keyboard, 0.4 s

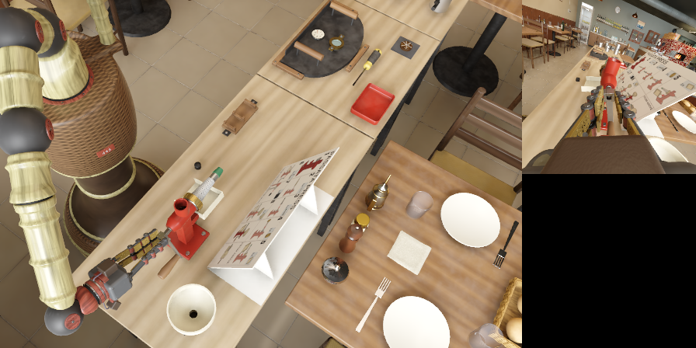R -211 1152 438, 62 24 74, 77 -36 -53, 22. Base. Camera 1328, 5 87 49, 100 -5 0

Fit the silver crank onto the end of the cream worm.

> r1 k3 l5 x13
